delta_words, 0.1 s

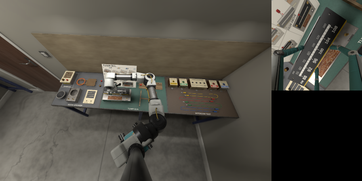R -230 958 480, 1 98 22, -5 22 -97, 106, tips 0 -59 200, 52 30 200, -52 30 200. Base. Head -35 62. Camera 1079, 0 89 46, 100 0 0

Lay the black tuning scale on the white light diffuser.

R down 3 away 1 tipaway 0 close 15t500507500i496494500m503494500 B500500500 E501500
